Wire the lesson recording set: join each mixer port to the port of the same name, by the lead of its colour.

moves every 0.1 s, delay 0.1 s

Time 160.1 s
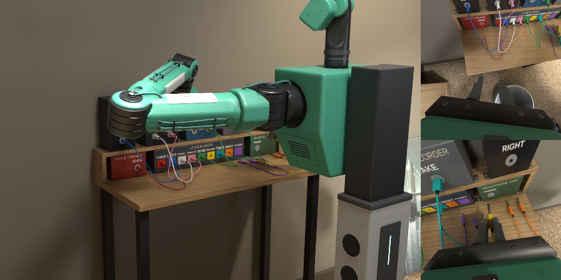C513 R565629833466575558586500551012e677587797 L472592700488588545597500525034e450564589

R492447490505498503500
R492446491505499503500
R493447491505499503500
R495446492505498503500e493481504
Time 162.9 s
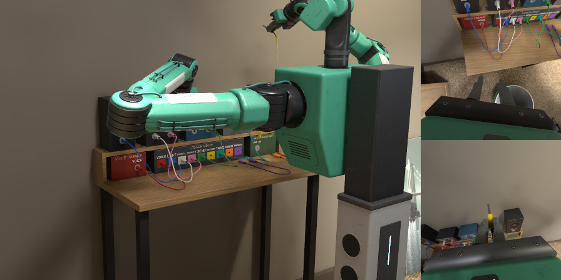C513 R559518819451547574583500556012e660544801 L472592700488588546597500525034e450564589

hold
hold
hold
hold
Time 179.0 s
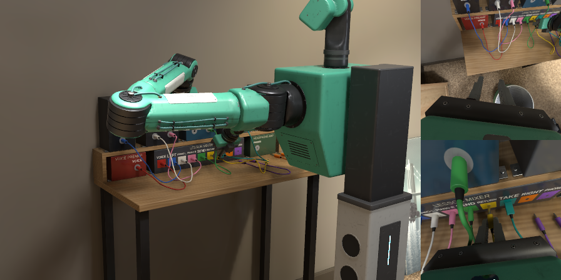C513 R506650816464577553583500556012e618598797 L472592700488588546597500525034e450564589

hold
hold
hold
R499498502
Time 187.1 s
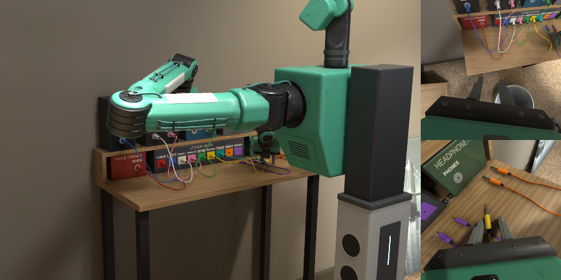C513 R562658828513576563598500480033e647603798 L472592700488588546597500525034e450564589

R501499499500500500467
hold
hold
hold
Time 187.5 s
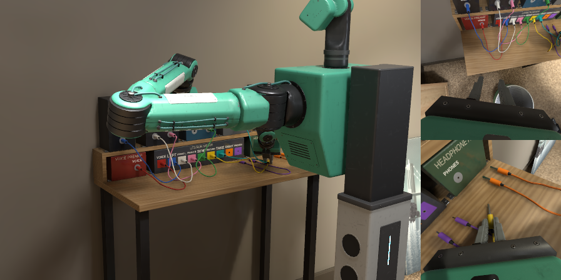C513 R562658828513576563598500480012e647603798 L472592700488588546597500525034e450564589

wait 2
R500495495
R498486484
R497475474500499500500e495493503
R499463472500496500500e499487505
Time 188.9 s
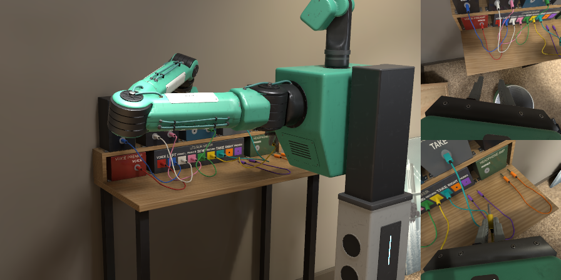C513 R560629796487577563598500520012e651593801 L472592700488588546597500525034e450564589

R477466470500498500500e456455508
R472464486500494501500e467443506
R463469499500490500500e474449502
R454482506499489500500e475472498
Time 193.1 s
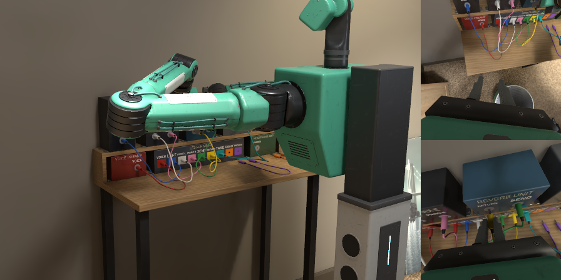C513 R487621806465577553583499556012e599574795 L472592700488588546597500525034e450564589

R496499509
R494499511
R494499511
R495499510
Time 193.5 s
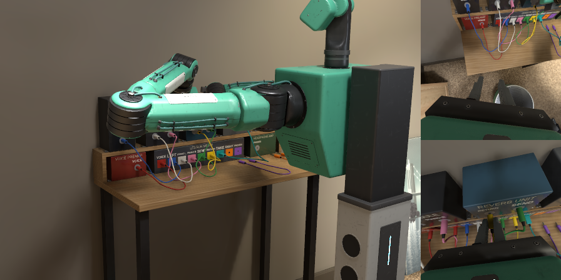C513 R486621809465578552583499556012e597574794 L472592700488588546597500525034e450564589

hold
hold
R496499508
hold
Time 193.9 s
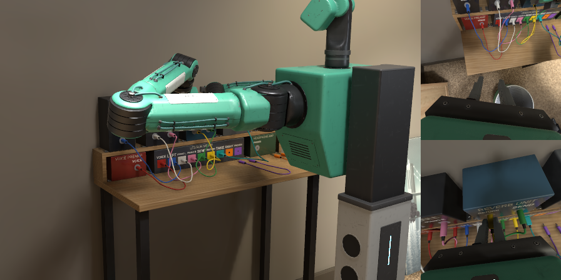C513 R485621809465578552583499556012e597575794 L472592699488588546597500525034e450564590

R497499507
R500499503
R502499499
R503499498
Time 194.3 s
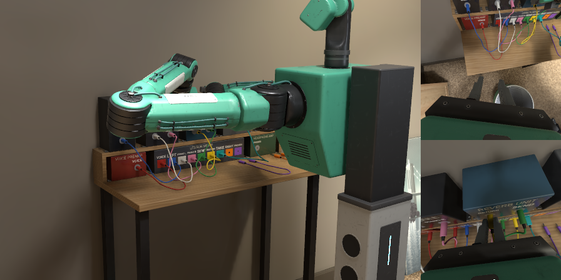C513 R485621809465578552583499556012e597575794 L472592700488588545597500525034e450564590

hold
hold
hold
R502499499501500501520
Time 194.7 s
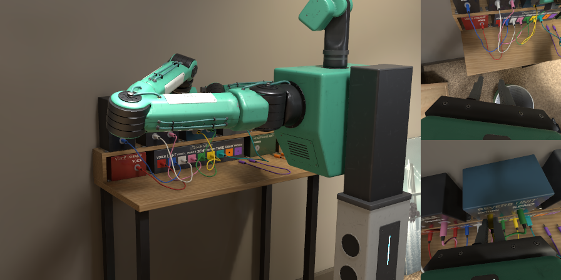C513 R485621809464577553583500556012e598575794 L472592700488588546597500525034e450564589

hold
R502499499500500500500
hold
R502497498
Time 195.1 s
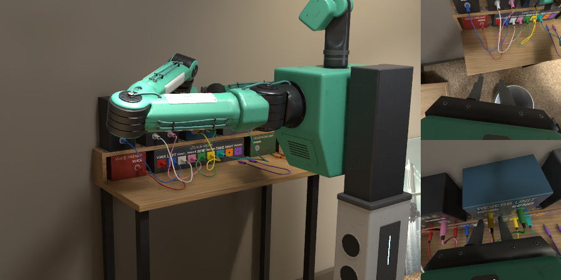C513 R486621809464577553583500556032e598575794 L472592700488588546597500525034e450564589

R507487491e503491502
R514477486
R528475487500499500500
R540480492500498500500
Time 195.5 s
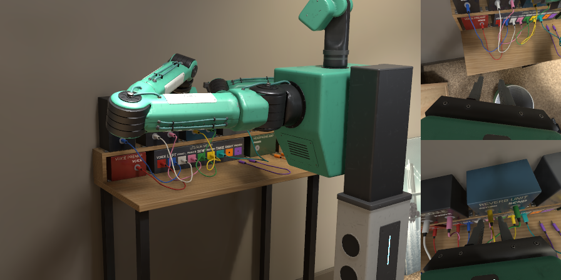C513 R490615805464577553582500557032e600571795 L472592700488588546597500525034e450564589

R547489501500497500500
R551498509500497500500e549499515
R552502512500497500500e553500513
R551502511500496500500e554499510
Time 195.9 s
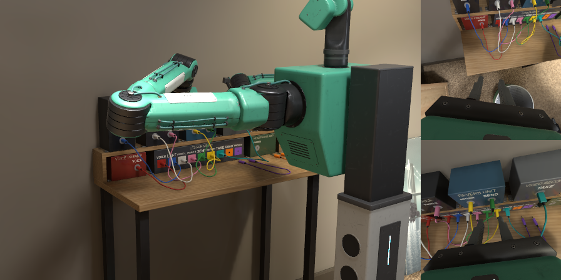C513 R510611806461576552580500560032e618570802 L472592700488588546597500525034e450563589

R552502511499496500500
R552500512499497500500
R552502511500497499500
R551502511500496500500e556499496
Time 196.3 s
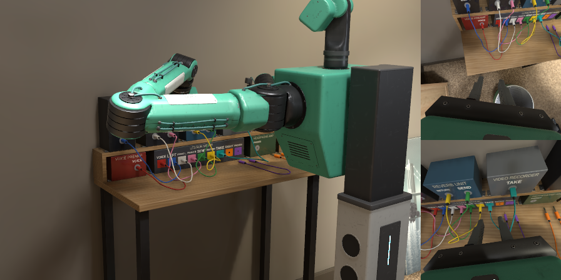C513 R532612811458576549576500565032e643570805 L472592700488588546597500525034e450564589

R551502511500496500500e556499492
R549503512500497500500e553501489
R539512517500497500500e542502489
R524524521
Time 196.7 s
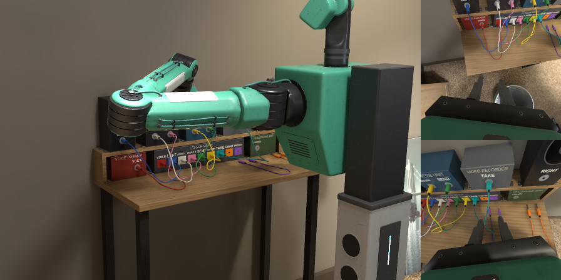C513 R553614817456576547573500569032e668570802 L472592700488588546597500525034e450563589

R501531524500499500500
R484536524
R477538523
R477537522
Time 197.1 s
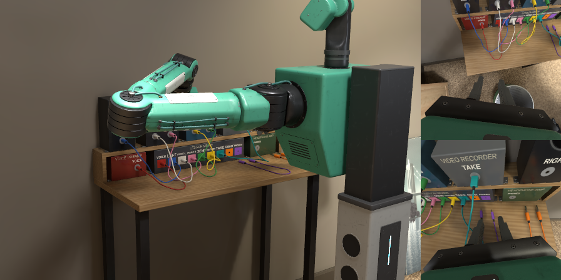C513 R552628827455577546571500570032e671575801 L472592700488588545597500525034e450564589

R481532519
R485525515e479510503
R492514508
R498504502
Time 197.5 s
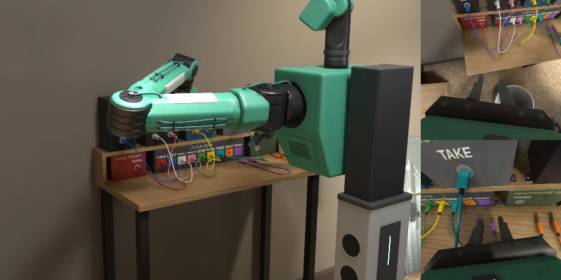C513 R544642835455577546572500570032e662582802 L472592700488588545597500525034e450564589

R501500499
R501500499
hold
hold
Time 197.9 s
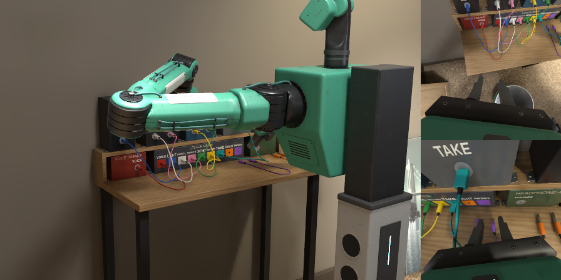C513 R544642835455576546572500570032e661582802 L472592700488588546597500525034e450564589

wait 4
R500499499
hold
hold
hold
R502509499500498500500
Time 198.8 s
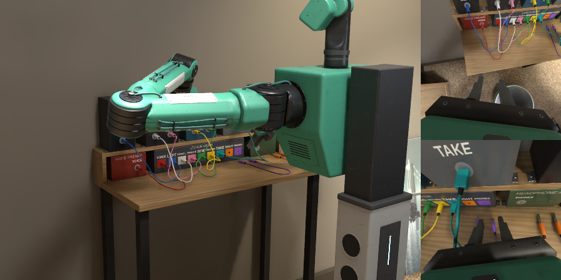C513 R544642835455576546572500570032e660582802 L472592700488588546597500525034e450564589

R503519498500497500500
R503525498500497500500
R503527498500497500500
R502524498
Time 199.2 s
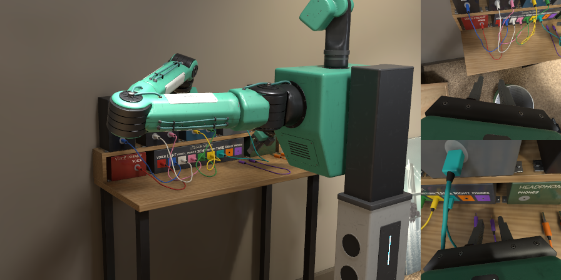C513 R545649835454577545569500572032e661586802 L472592700488588546597500525034e450564589

R501517498
R501509499e496502500
R501504500
R501500500
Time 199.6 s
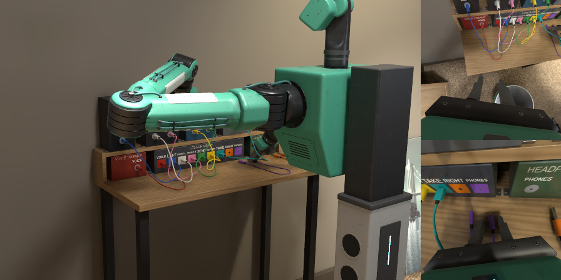C513 R545658834453577544568500573032e660589801 L472592700488588546597500525034e450564589

R501500499
hold
hold
hold
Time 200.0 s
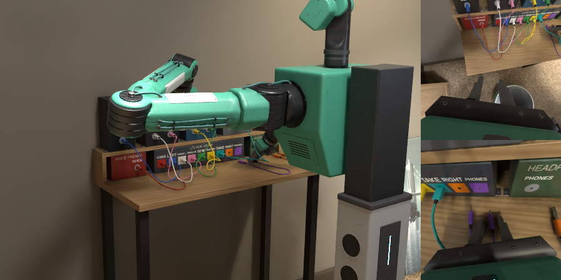C513 R545658835453577544568500573032e660589801 L472592700488588546597500525034e450564589

hold
hold
hold
hold
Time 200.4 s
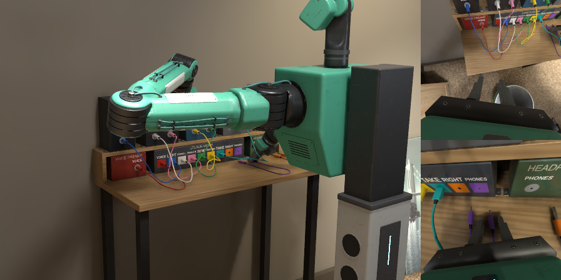C513 R545658835453577544568500573032e660589801 L472592700488588546597500525034e450564589

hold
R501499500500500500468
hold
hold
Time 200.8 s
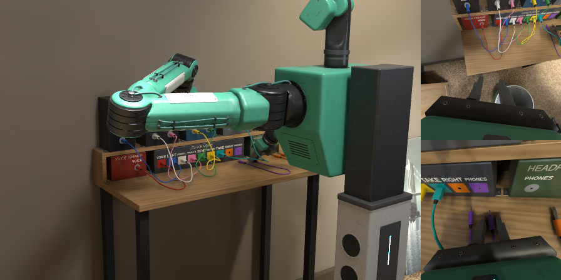C513 R545658835453577544568500573013e660589801 L472592700488588546597500525034e450564589

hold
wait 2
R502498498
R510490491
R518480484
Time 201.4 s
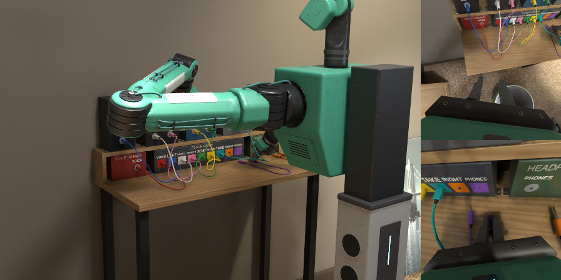C513 R545658834453577544568500573010e660589801 L472592700488588545597500525034e450563589

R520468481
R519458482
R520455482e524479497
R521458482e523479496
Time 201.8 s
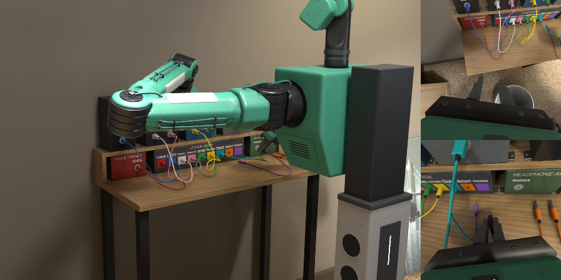C513 R554643826453576544568500573012e670584800 L472592700488588546597500525034e450563589

R520469491500502500500e518484496
R518483504500505500500
R509505521500507500500
R499523535500508500500
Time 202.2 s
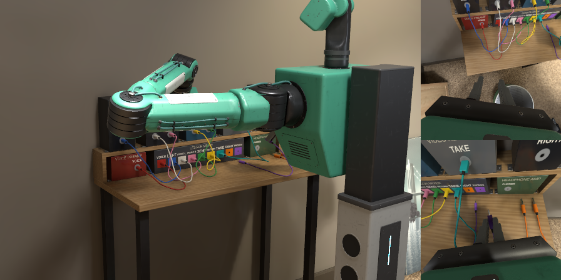C513 R562632825455576546572500570010e679577798 L472592700488588546597500525034e450564589

R495532540499509500500
R496530538500509500500
R497525532501507500500e481510504
R498519525500506500500e482506504
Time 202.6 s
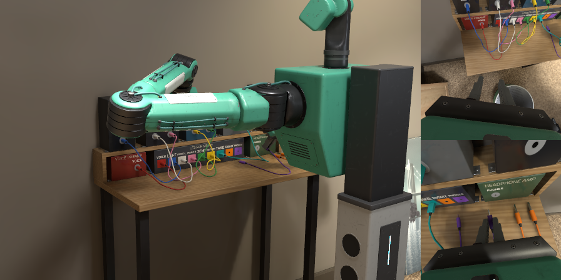C513 R560646842462577551580500560010e672582799 L472592700488588545597500525034e450564589

R499510514
R500503505
R500499501
R500498500
